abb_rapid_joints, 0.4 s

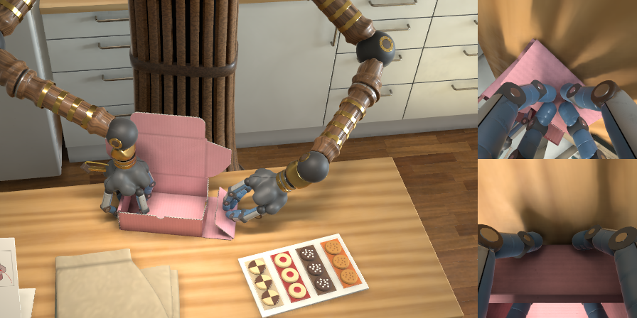R joints 34 71 -115 101 65 -71 -58, 581 -77 870, 0 1 -100, -69 72 1, 57, tips 0 -39 179, 39 0 179, -1 37 178, -38 1 178. L joints 73 57 -109 93 102 -60 -80, 584 211 893, -2 -72 -70, 2 70 -72, 15, tips 0 19 180, 16 0 179, 0 -16 179, -16 0 179. Torso joints 488. Base. Camera 1837 226 2365, -70 0 -71, -5 100 5
T_ROB_R: MoveAbsJ [34.3,70.8,-114.6,101.4,65.1,-70.7,-58.1], vmax, fine, tool0;
T_ROB_R: g_MoveTo 56.7;
T_ROB_R: Set_thumb [0.0,-39.0,178.6];
T_ROB_R: Set_index [38.8,0.2,179.2];
T_ROB_R: Set_middle [-1.4,37.3,178.2];
T_ROB_R: Set_ring [-37.5,0.6,178.2];
T_ROB_L: MoveAbsJ [72.7,57.3,-108.6,93.0,101.9,-59.7,-80.4], vmax, fine, tool0;
T_ROB_L: g_MoveTo 14.8;
T_ROB_L: Set_thumb [0.0,18.9,180.5];
T_ROB_L: Set_index [16.0,0.2,179.0];
T_ROB_L: Set_middle [-0.2,-15.5,178.8];
T_ROB_L: Set_ring [-16.1,-0.2,179.0];
Set_torso [488.4];
Set_base [0.0,0.0,0.0];

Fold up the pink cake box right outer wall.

T_ROB_R: MoveAbsJ [33.5,70.4,-115.2,100.5,64.4,-70.8,-57.6], vmax, fine, tool0;
T_ROB_R: g_MoveTo 68.3;
T_ROB_R: Set_thumb [0.0,-38.8,178.5];
T_ROB_R: Set_index [39.3,0.3,179.2];
T_ROB_R: Set_middle [-2.2,49.2,182.2];
T_ROB_R: Set_ring [-46.5,1.7,182.2];
T_ROB_L: MoveAbsJ [73.9,56.2,-107.8,89.1,105.0,-62.0,-85.9], vmax, fine, tool0;
T_ROB_L: g_MoveTo 12.5;
T_ROB_L: Set_thumb [0.0,16.9,178.9];
T_ROB_L: Set_index [16.2,-0.5,178.9];
T_ROB_L: Set_middle [-0.2,-16.1,179.2];
T_ROB_L: Set_ring [-15.6,-0.4,178.9];
Set_torso [487.4];
